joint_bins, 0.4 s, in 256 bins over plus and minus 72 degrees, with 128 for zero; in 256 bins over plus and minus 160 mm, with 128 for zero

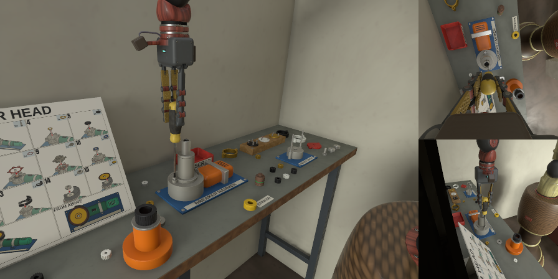R joints 8 11 28 85 0 56 106, 606 -81 234, -1 0 -100, -91 41 1, 31. Torso joints 262. Camera 212 401 411, 49 -80 -36, -85 -53 3

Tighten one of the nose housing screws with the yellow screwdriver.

127 128 128 128 128 129 184 42 128
